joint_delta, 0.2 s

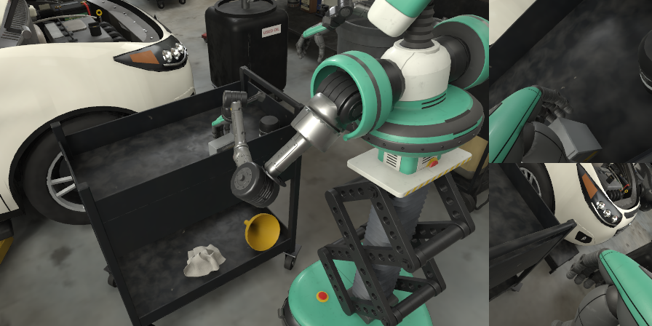R joints 77 46 -62 107 62 -76 32, 540 -108 1017, -1 0 -100, 91 42 0, 60, tips 15 9 124, 21 84 126, 4 85 125, -12 85 122, -27 87 110. L joints 13 46 -12 114 37 -80 24, 464 285 830, -17 0 -99, -98 2 17, 71, tips 15 -3 124, 21 -89 125, 4 -90 125, -13 -90 122, -28 -92 108. Torso joints 260. Camera -521 812 1630, 67 -39 -63, -53 -85 -3

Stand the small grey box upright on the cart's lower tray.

R500500500500500500500501t500500500i500500500m500500500r500500500 L483512522491510512497501t500500500i500500500m500500500r500500500l500500500
